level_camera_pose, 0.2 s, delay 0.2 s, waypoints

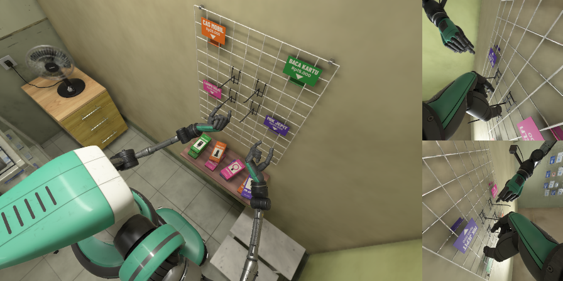R 219 718 412, 48 -62 62, -79 0 62, 23, tips 15 21 125, 15 73 126, 6 44 74, -10 40 66, -21 39 60. L 62 702 587, 49 -62 61, -77 2 64, 23, tips 15 -21 125, 15 -73 126, 6 -43 74, -10 -40 66, -21 -39 60. Base. Camera 1131, 1 85 52, 100 -1 0
R555680353548438562421500562023t500500500i500500500m500500500r500500500l500500500 L515675397549438561423502564023t500500500i500500500m500500500r500500500l500500500 B500500500

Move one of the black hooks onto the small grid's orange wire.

L516674398549438561423502564016t500495500i500505500r500501500l500500501 B501500500
